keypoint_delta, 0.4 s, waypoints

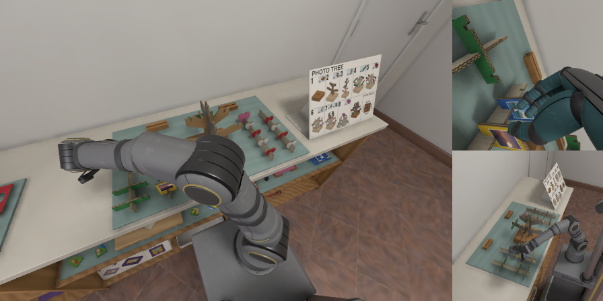R -297 457 343, 38 91 17, -40 -1 92, 17, tips 13 24 105, 18 54 106, 3 54 105. Base. Head -23 51. Camera 576, 0 78 63, 100 0 0

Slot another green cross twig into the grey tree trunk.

R440539416504499495500499503t500499499i500500500m500500500 B500500500 E501500
